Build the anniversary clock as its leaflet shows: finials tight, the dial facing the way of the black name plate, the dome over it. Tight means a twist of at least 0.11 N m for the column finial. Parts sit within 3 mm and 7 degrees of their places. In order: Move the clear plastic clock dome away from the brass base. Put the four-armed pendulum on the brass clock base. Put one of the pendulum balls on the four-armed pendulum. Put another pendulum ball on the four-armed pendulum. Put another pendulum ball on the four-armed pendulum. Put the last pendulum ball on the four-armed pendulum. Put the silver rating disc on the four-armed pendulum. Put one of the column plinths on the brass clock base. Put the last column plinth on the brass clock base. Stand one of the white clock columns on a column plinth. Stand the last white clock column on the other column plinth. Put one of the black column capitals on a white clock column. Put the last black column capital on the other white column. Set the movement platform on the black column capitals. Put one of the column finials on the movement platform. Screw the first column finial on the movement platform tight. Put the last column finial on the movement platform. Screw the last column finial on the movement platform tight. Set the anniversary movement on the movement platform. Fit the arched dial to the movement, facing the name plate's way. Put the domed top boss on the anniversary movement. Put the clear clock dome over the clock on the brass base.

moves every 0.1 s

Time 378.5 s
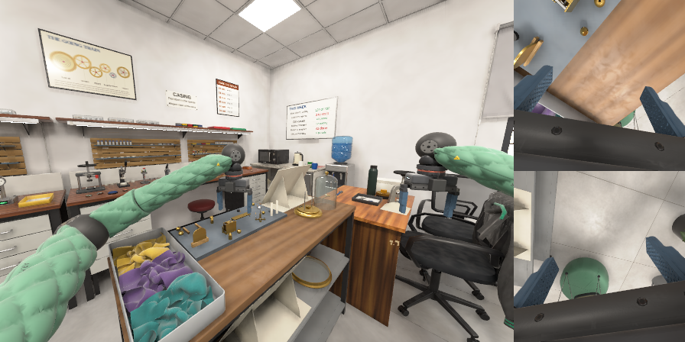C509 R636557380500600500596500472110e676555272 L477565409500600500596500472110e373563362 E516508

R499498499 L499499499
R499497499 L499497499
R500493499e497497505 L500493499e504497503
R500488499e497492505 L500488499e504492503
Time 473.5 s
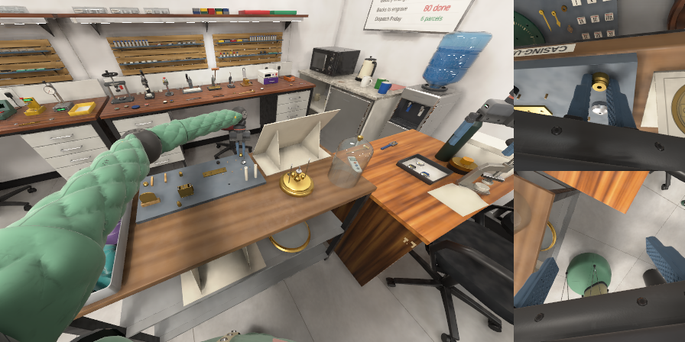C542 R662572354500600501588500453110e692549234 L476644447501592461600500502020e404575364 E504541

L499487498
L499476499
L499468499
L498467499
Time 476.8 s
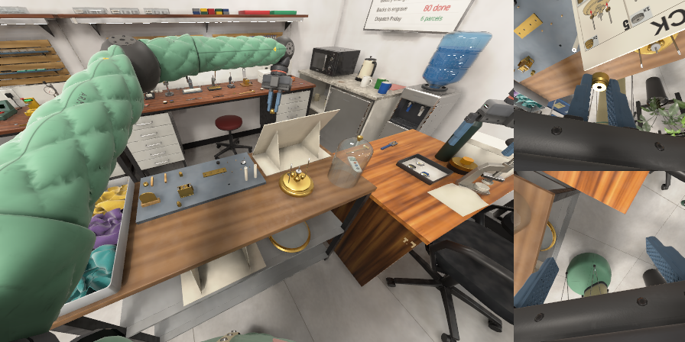C542 R662572354500600501588500453110e692549234 L518571423484592464592500460020e423518365 E504541

L546492473500512499500e544500503
L545494473500512500500
L546497472500513500500
L546501473500513500500
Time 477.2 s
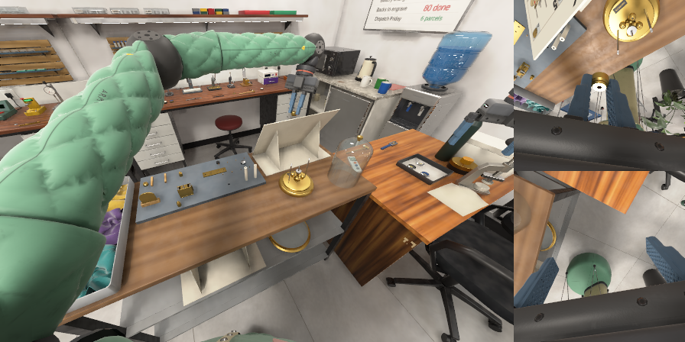C542 R662572354500600501588500453110e691549234 L537569412478592468583500444020e437516365 E504541

L544507474500513500500
L543514474500514500500e548510499
L537525478500514499500e545515500
L529536482500514499500e538522501
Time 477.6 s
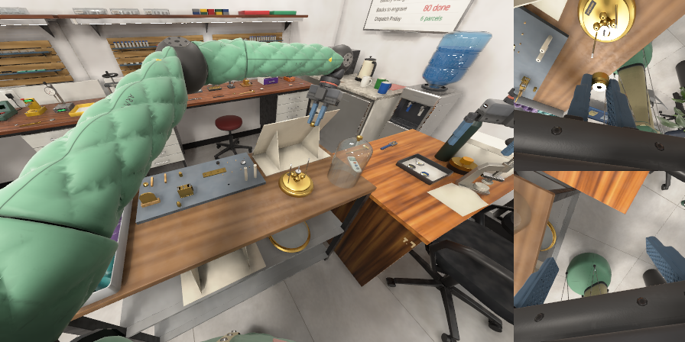C541 R662572354500600501588500453110e691549235 L554578402472592472570500429020e452519365 E504541

L517546489500511499500e528529503
L508550494500507500500
L501551497500504500500
L499549498
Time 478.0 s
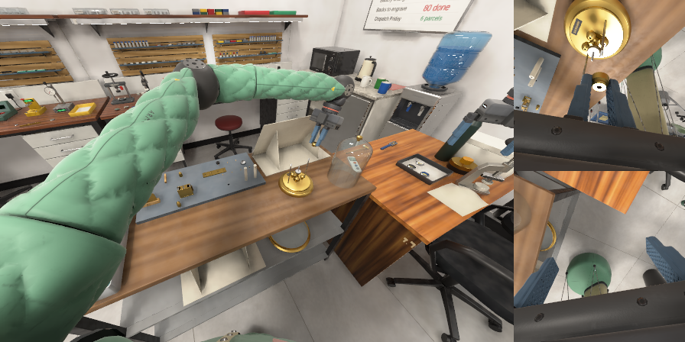C542 R661572354500600501588500453110e691549235 L558599400469592475563500422020e457530366 E504541

L499537499
L499522499
L499509498
L499502498
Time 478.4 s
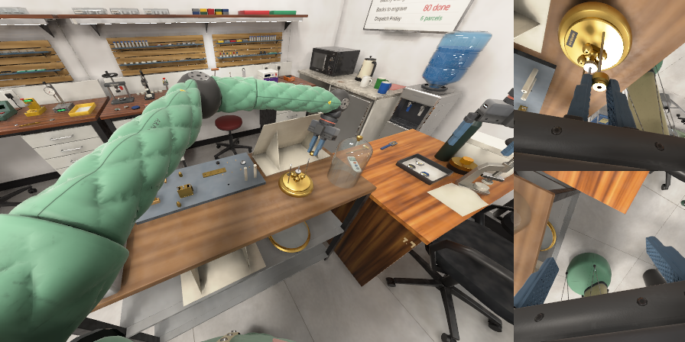C542 R662572354500600501588500453110e691549234 L558608400469592475563500422020e457536367 E504541

hold
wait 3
L499498499
hold
hold
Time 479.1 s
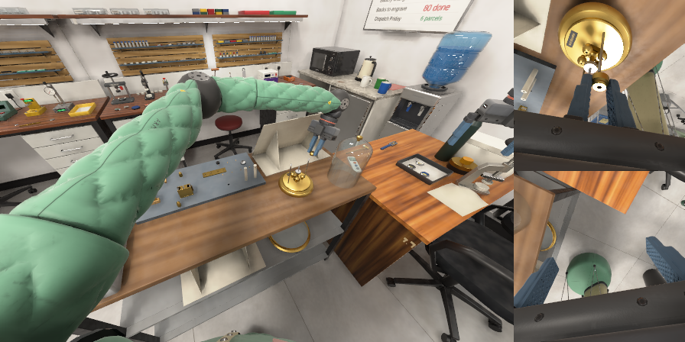C542 R662572354500600501588500453110e691549235 L558609400469592475563500422020e457537367 E504541

L494500495
L490502492
L490503493
L493502495
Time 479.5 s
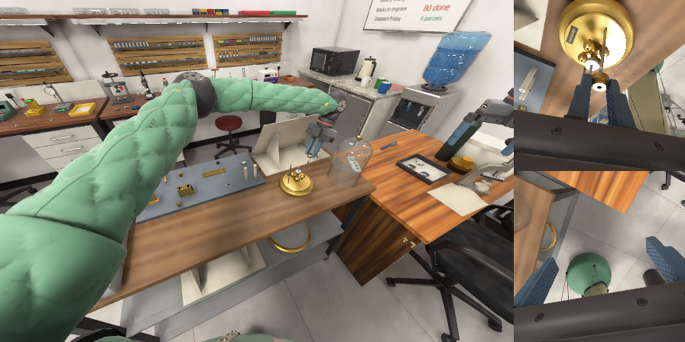C542 R662572354500600501588500453110e691549235 L556610398470592475563500422020e454537367 E504541

L497503497
L499503498
L500503498
L499505499e512506499
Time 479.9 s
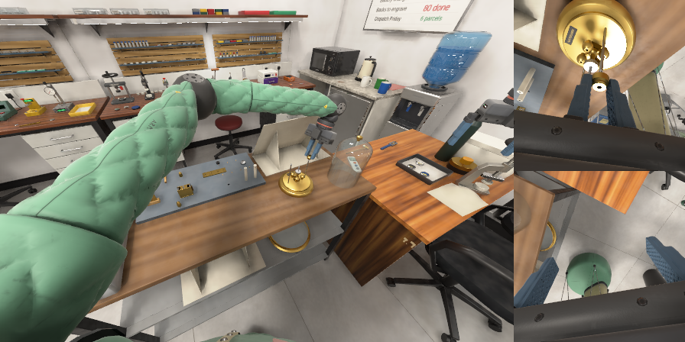C542 R662572354500600501588500453110e691549235 L555612398469592475563500422020e454538368 E504541

L499513499
L499521499
L498528499
L499531499
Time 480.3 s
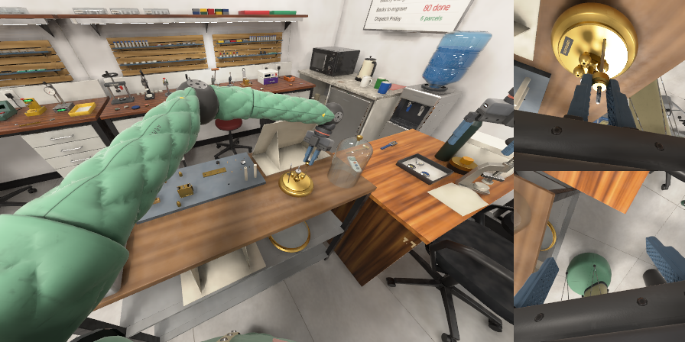C541 R662572354500600501588500453110e691549235 L555622398469592475563500422020e455541368 E504541

L499531499
L499531499
L499530499
L499530499e514521498
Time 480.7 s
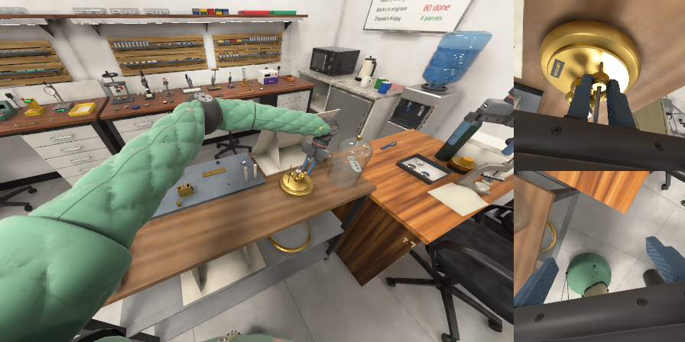C542 R662572354500600501588500453110e691549235 L555635398469592475563500422020e456550368 E504541

L499521499
L499512499
L499504499
hold
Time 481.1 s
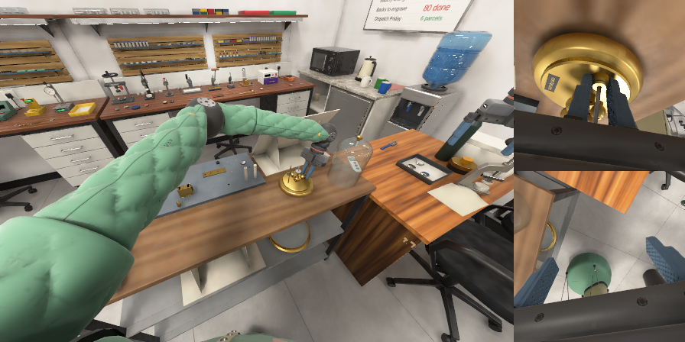C542 R662572354500600501588500453110e691549235 L555641398469592475563500422020e457553368 E504541

hold
L499499499501500500515
L499499499501500500512
hold
hold
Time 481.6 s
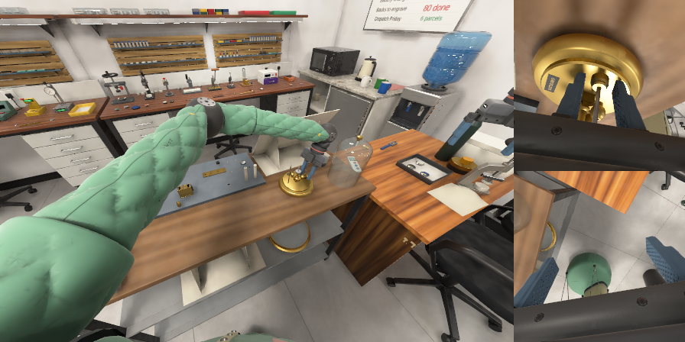C541 R662572354500600501588500453110e691549235 L555641398469592476563500422032e457553368 E504541

L500493500
L503484502
L507472506
L512459510
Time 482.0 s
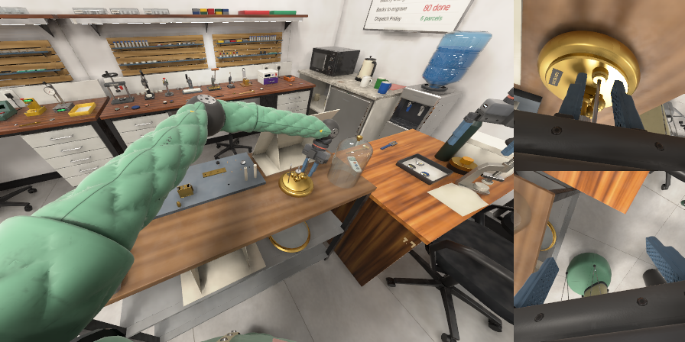C542 R662572354500600501588500453110e691549234 L557635399469592476563500422032e459550368 E504541

L513451511500498500506
L511445511500495500500
L500451507499490500500e511484497
L487457501500485500500e494483500
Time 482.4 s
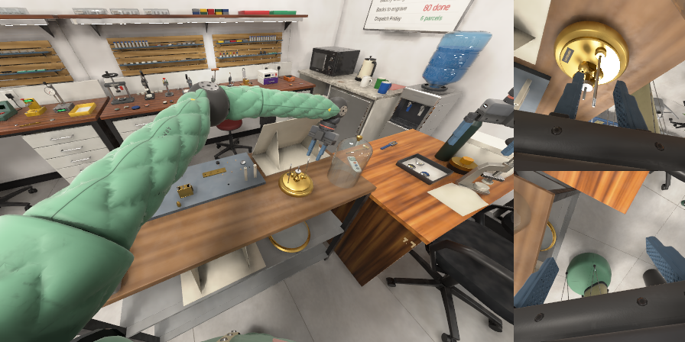C541 R662572354500600501588500453110e691549235 L561614404471592473569500427038e461541367 E504541

L473469495500482500500
L463478490500481500500
L458490487499481500500
L455496485499480500500
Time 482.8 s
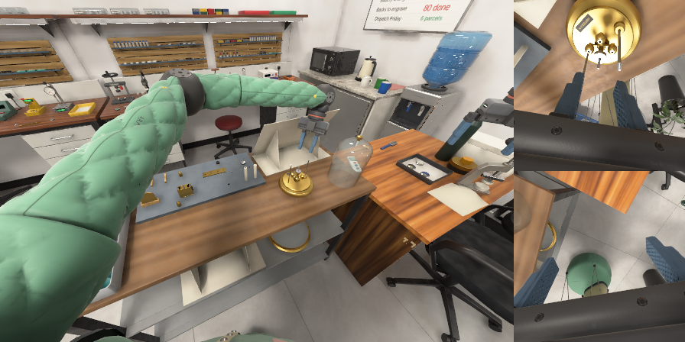C542 R661572354500600501588500453110e691549235 L548605401479592467585500448038e444535368 E504541

L452501483499480500500e447501500
L450504481499480500500e446502498
L449506481499481500500e445503495
L447508480499480500500e444506493
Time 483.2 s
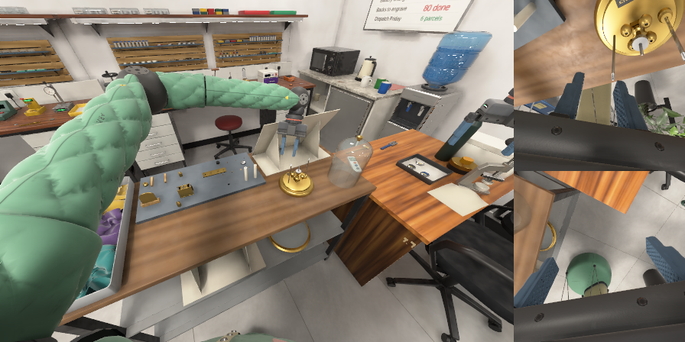C542 R662572354500600501588500453110e691549234 L531606395488592462596500471038e417534367 E504541

L448507481499480500500e445506490
L449507482499481500500e445507487
L448508484499481500500e445507484
L449508485499481500500e448506482
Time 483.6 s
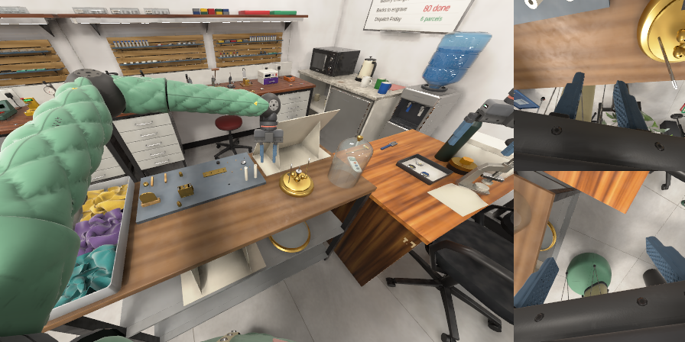C541 R662572354500600501588500453110e692549234 L508610387501591460600500502038e392534361 E504541

L448507486499480500500e448506479
L447507487499480500500e448506476
L447507489499481500500e448507473
L448507491499482499500e452508472
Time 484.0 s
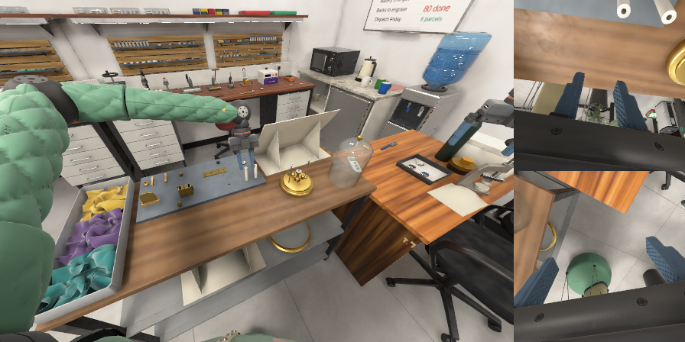C541 R663572354500600501588500453110e692549234 L486614382512591461595500530038e367535350 E504541

L448507492499481499500e453508469
L446507493499480500500e455508467
L446507494499481500500e458509466
L446507496499481500500e458509463
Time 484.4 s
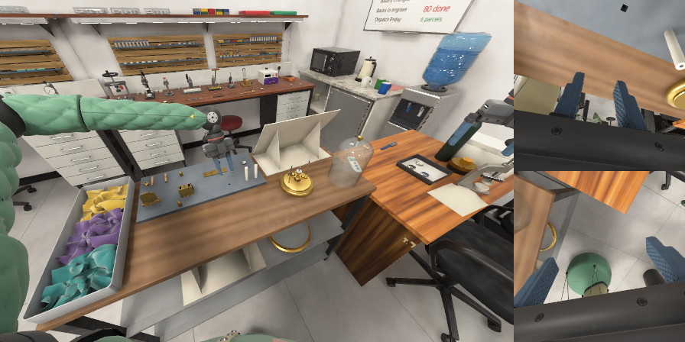C541 R663572354500600501588500453110e693549235 L465617380523591465584500555038e346538335 E504541

L447508497500481500500e461509462
L447507499500481500500e465508462
L447506500500481500500e467508461
L445507501499480500500e469509460
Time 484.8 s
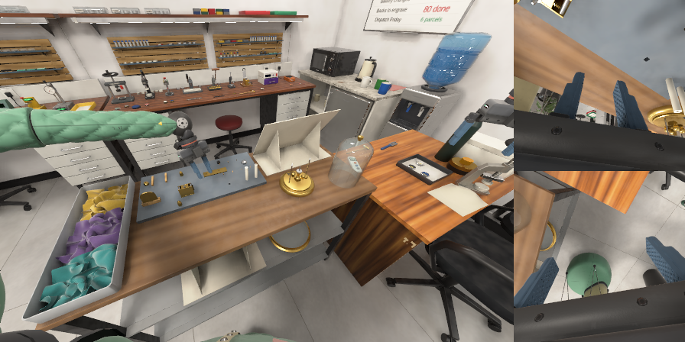C541 R663572354500600501588500453110e693549235 L443620380533590472565500576038e329541316 E504541

L447507502500481499500e473510462
L445508503500481499500e476511463
L446507504500481500500e478509463
L444508506500480500500e482509466
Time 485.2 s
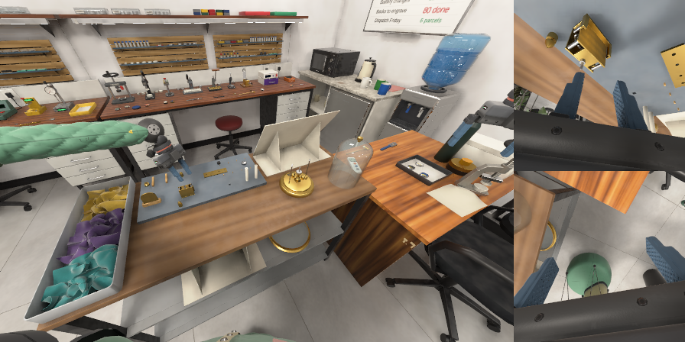C541 R663572355500600501588500453110e693549235 L421625382540590482541500591038e318545298 E504541

L445507506500481500500
L446506507500481500500
L445507507500481500500
L445507506500481499500
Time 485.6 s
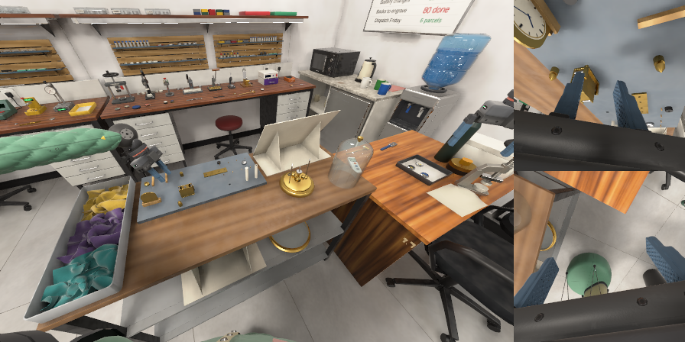C541 R663572355500600501588500453110e693549235 L398628386544590494514500599038e310549283 E504541

L445507506500481499500
L445508506500481500500
L447508507500481500500
L452510506500482500500
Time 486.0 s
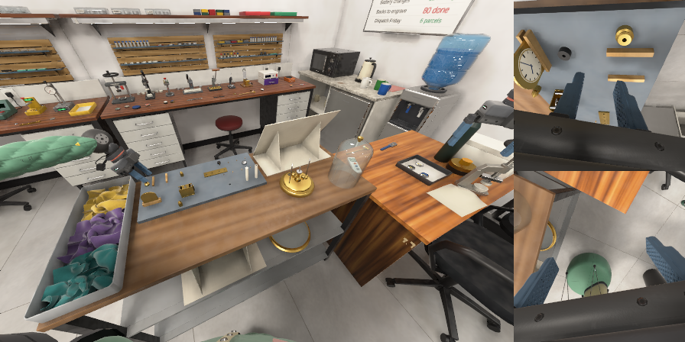C541 R663572355500600501588500453110e693549236 L375632389545589506486500599038e306553270 E504541

L466512505501485500500
L484513504501491500500
L497511502500496500500
hold
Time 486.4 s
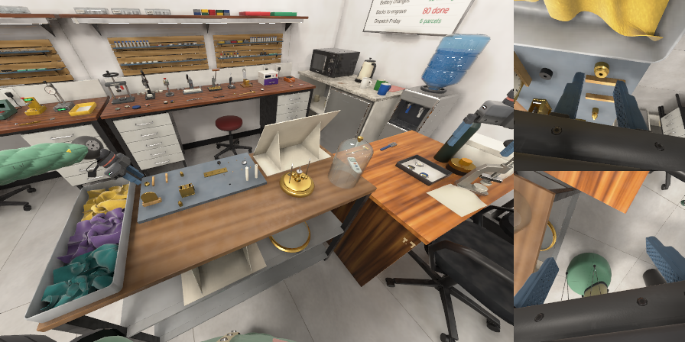C541 R664572355500600501588500453110e693549236 L366637391544589513472500596038e306554267 E504541

hold
L501498499
hold
hold
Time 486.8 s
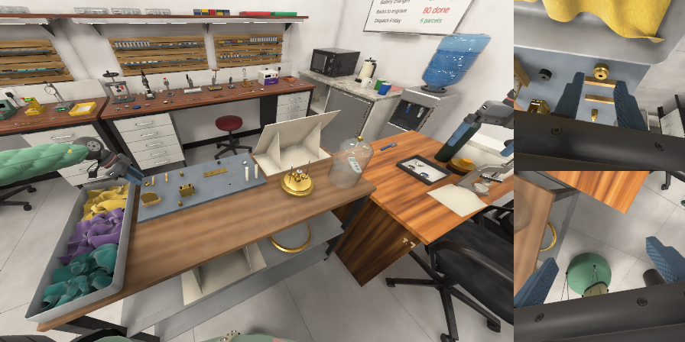C541 R663572355500600501588500453110e693549236 L367637391544589513472500596038e306554267 E504541

hold
L502499500
hold
hold
